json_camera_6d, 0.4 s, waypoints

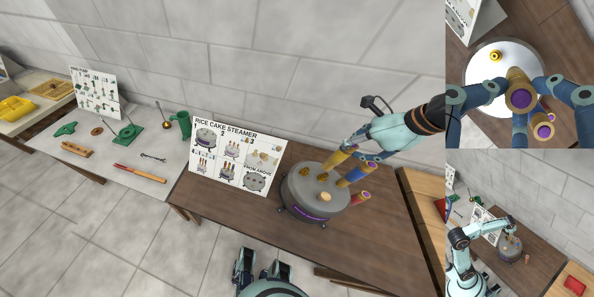R 384 -3 443, -9 32 94, 99 -2 10, 28, tips 0 -22 146, 19 12 146, -19 11 146. Base. Camera 723, 0 -59 -81
{"arm": {"position": [0.384, -0.003, 0.443], "rotation": [-0.055, -0.946, 0.318, 0.995, -0.025, 0.099], "gripper": 0.028, "thumb": [0.000, -0.022, 0.146], "index": [0.019, 0.012, 0.146], "middle": [-0.019, 0.011, 0.146]}, "base": [0.000, 0.000, 0.000]}

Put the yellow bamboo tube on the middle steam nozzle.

{"arm": {"position": [0.391, 0.011, 0.437], "rotation": [-0.051, -0.943, 0.328, 0.995, -0.020, 0.096], "gripper": 0.013, "thumb": [0.000, -0.002, 0.136], "index": [-0.006, -0.004, 0.130], "middle": [0.007, -0.004, 0.129]}, "base": [0.000, 0.000, 0.000]}
